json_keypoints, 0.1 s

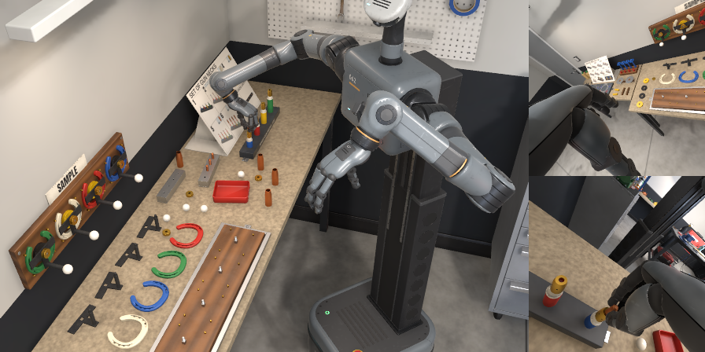R 271 -559 986, 0 1 -100, -66 76 1, 7, tips 17 34 124, 24 57 125, 6 57 125, -13 40 67. L 473 380 1430, 0 0 -100, -100 0 0, 96, tips 17 13 122, 29 -106 123, 6 -107 125, -18 -107 121. Base. Camera 1051 1259 2318, -33 -71 -63, -90 44 -3
{"right": {"points": [271.2, -559.8, 1106.5, 279.8, -569.2, 986.4, 262.3, -549.0, 986.6], "thumb": [16.7, 33.7, 123.8], "index": [24.4, 57.0, 125.3], "middle": [5.6, 56.7, 125.0], "ring": [-13.1, 40.2, 66.8]}, "left": {"points": [473.0, 379.5, 1550.3, 415.0, 379.6, 1430.3, 531.0, 379.6, 1430.2], "thumb": [16.9, 12.7, 121.9], "index": [29.1, -106.0, 123.5], "middle": [5.6, -106.9, 124.6], "ring": [-18.0, -107.0, 121.0]}, "base": [0.0, 0.0, 0.000]}

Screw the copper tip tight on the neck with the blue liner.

{"right": {"points": [271.1, -558.1, 1106.5, 279.8, -563.7, 986.5, 260.5, -554.3, 986.5], "thumb": [16.6, 35.5, 122.8], "index": [23.5, 52.4, 125.0], "middle": [5.6, 52.7, 124.9], "ring": [-13.1, 40.2, 66.9]}, "left": {"points": [472.3, 380.5, 1550.2, 414.3, 380.5, 1430.2, 530.3, 380.5, 1430.2]}}
